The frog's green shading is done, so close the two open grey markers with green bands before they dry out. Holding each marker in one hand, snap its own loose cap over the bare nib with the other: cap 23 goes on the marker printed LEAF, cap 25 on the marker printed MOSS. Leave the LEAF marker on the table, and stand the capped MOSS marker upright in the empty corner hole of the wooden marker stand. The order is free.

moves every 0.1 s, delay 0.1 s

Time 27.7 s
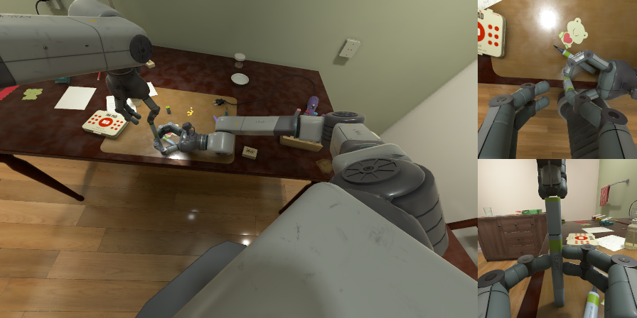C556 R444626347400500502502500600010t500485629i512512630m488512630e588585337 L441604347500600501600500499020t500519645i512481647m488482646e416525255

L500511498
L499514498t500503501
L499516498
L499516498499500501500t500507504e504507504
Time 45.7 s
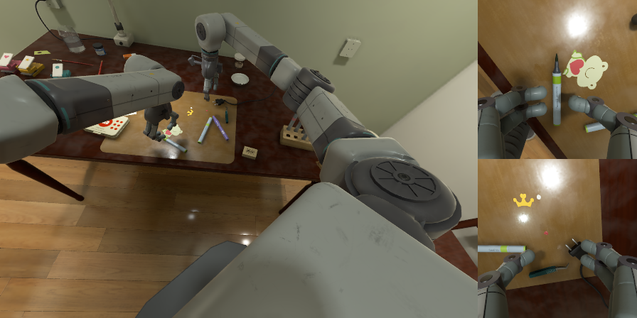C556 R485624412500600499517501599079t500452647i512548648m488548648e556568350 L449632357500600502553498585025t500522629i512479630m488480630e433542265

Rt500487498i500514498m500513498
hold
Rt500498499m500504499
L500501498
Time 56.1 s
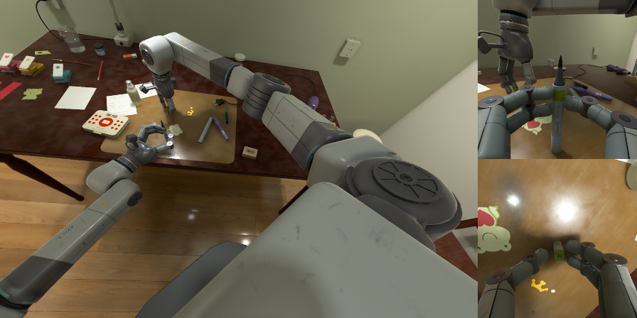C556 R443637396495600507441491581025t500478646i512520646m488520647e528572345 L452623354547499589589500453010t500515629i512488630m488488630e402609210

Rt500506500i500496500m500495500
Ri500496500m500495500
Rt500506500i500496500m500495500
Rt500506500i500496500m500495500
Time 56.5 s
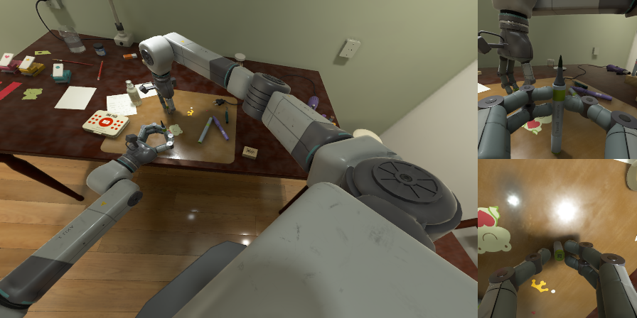C556 R443637396495600507441491581017t500483646i512517646m488517647e528572345 L452623354547499589589500453010t500515629i512488630m488488630e402609210

Rt500506500i500496500m500495500
Rt500506500i500495500m500495500
Rt500503500i500500501m500495500
Rt500500499i500501500m500495500
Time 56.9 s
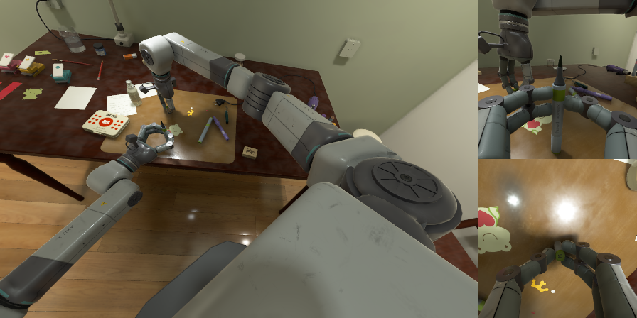C556 R443637396495600507441491581006t500489646i512513647m488511647e528572345 L452623354547499589589500453010t500515629i512488630m488488630e402609210

Rt500504498i500497499m500498499
Rt500507497i500493498m500497498 Lm500507496
Rt500509497i500492498m500496498
R500497499
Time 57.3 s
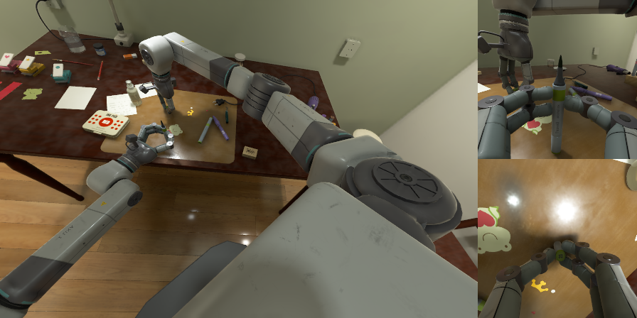C556 R443637396495600507441491581005t500490646i512513647m488510647e528572345 L452623354547499589589500453010t500515629i512488630m488488630e402609210

R500489499
R501480497i500493497m500495498
R502472493500504500500
R502468489500508500500
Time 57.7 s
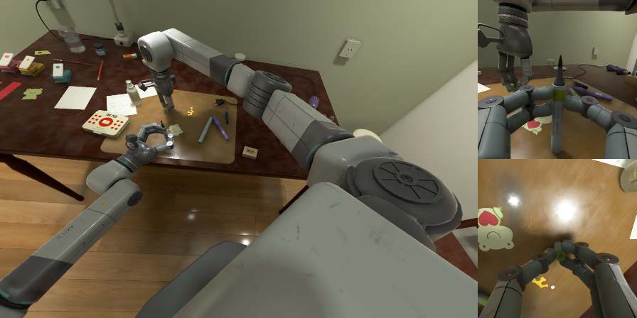C556 R443633396495600507441491581004t500491646i512513647m488510647e529570346 L452623354547499589589500453010t500515629i512488630m488488630e402609210

R503471483500513500500e506498502
R504478478500517500500
R504482476500518500500
R504481476500519499500
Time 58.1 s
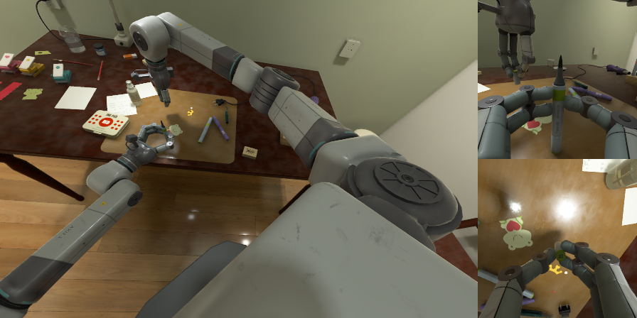C556 R444622390496600508457491590003t500491646i512513647m488509647e533569348 L452623354547499589589500453010t500515629i512488630m488488630e401609210

R504481476500519499500
R504481475500519500500
R504481476499519500500
R504481476499519500500
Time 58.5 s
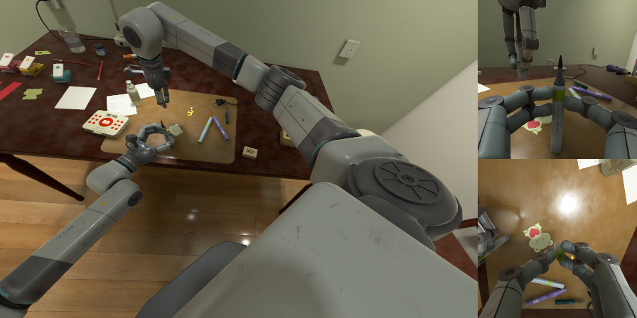C556 R446614379499600510485490598003t500491646i512513647m488509647e537568349 L452623354547499588589500453010t500515629i512488630m488488630e402609210

R504481476500519500500
R504482476500519499500
R504481475500519499500e498492501
R504481476500518500500e500484503
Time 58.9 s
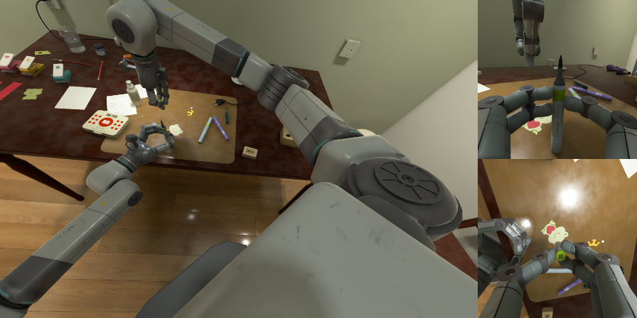C556 R448607369501600509514491599003t500491646i512513647m488509647e538567349 L452623354547499589589500453010t500515629i512488630m488488630e401609210

R504481476500518500500e501480504
R504484476499517500500e500480503 L501499499
R504491476499513500500e501484502
R504497479500508500500e501488502
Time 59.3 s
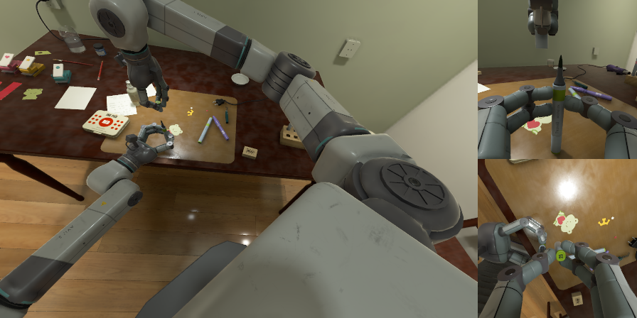C556 R450600359504600508539491591003t500491646i512513647m488509647e540560351 L452623354547499589589500453010t500515629i512488630m488488630e401609210

R503501484500504499500
R502501490
R500500494
hold
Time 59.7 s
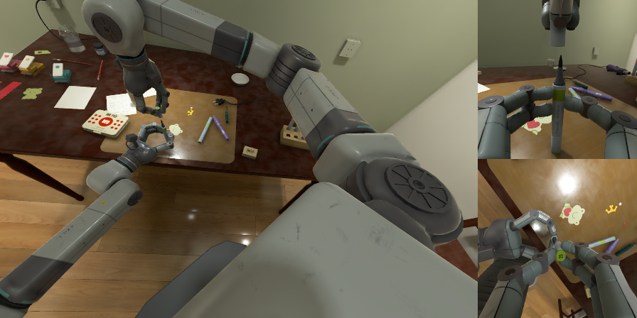C556 R451599352505600508546490588003t500491646i512513647m488509647e541556352 L452623354547499589589500453010t500515629i512488630m488488630e402609210

hold
hold
hold
hold
